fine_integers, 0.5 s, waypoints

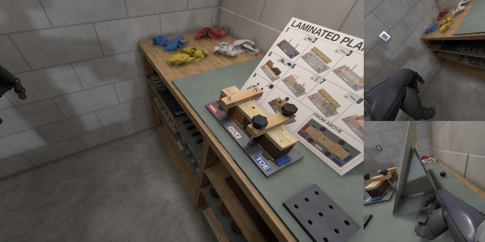R 344 -554 50, -1 74 -67, 100 5 5, 34, tips 15 13 124, 14 80 125, 6 44 74, -10 41 66, -21 39 60. L 402 382 202, 0 0 -100, -100 0 0, 44, tips 15 -6 124, 15 -87 125, 6 -44 74, -10 -40 66, -21 -39 59. Base. Head 0 46. Camera 112 -1 452, 69 0 -72, 0 -100 0
34386,-55365,4983,-16712,-17985,-7885,3390,1476,1283,12437,1442,7969,12512,621,4378,7429,-973,4050,6584,-2126,3903,5979,40192,38151,20157,-22183,22211,-47,4445,1520,-619,12412,1502,-8737,12534,611,-4390,7390,-991,-4031,6560,-2124,-3885,5917,0,0,0,-14,8021

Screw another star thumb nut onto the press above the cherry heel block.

51852,-59485,9099,-19887,-15371,-10256,3408,1486,1286,12439,1444,7989,12513,623,4380,7441,-974,4050,6586,-2103,3907,5994,40189,38165,20151,-22183,22212,-48,4449,1519,-616,12409,1493,-8742,12580,613,-4391,7400,-997,-4036,6540,-2092,-3887,5917,1,-1,0,-16,8022
